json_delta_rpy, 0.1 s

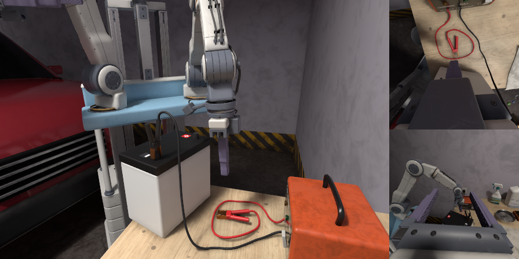R 552 -252 519, 46 88 -7, 85 -47 -24, 80. L 714 28 139, 5 5 -100, 69 -72 0, 0. Camera 1124 -248 411, -85 41 -32, 44 90 -3

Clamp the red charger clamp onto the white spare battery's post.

{"left": {"position": {"x": -0.1, "y": 0.0, "z": -0.6}, "rotation": {"roll": -0.3, "pitch": 0.0, "yaw": 0.0}}}
